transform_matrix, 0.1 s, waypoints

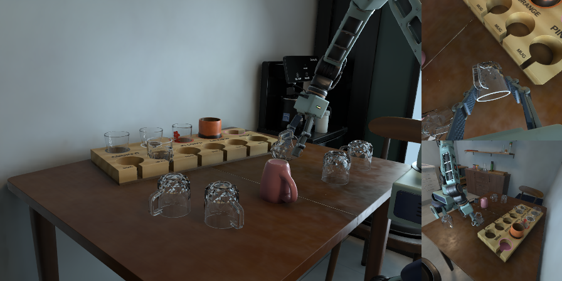R 492 -122 53, 21 33 -92, 84 -55 -1, 74. Camera -81 898 373, 65 -71 -26, -73 -68 2
matrix: 0.504 0.838 0.210 0.492 0.770 -0.546 0.331 -0.122 0.392 -0.005 -0.920 0.053; gripper: 0.074

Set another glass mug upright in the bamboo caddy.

matrix: 0.529 0.847 0.047 0.495 0.844 -0.531 0.081 -0.120 0.093 -0.003 -0.996 0.074; gripper: 0.064
